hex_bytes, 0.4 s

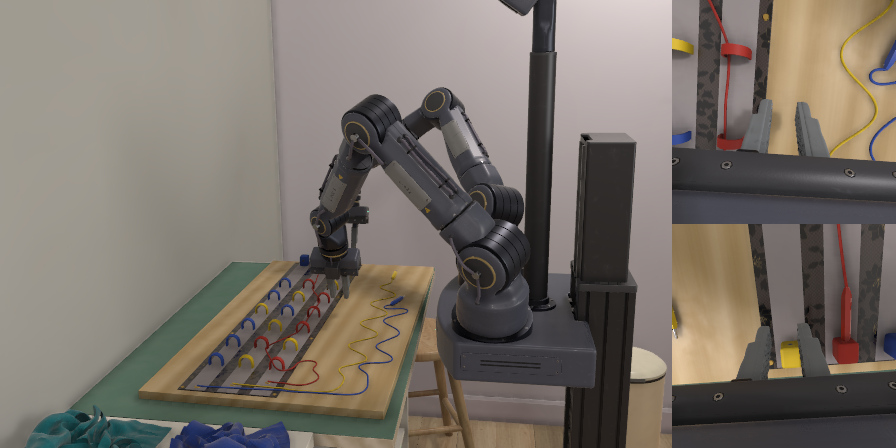R 14 594 2046, -5 98 -20, -97 -1 22, 25. L -9 607 1722, 8 93 37, 98 1 -22, 22. Base. Camera 1478, -1 25 97, 100 3 0

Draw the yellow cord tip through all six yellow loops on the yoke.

8583AE88281185C804C665477F46AF800800800CD6800800800
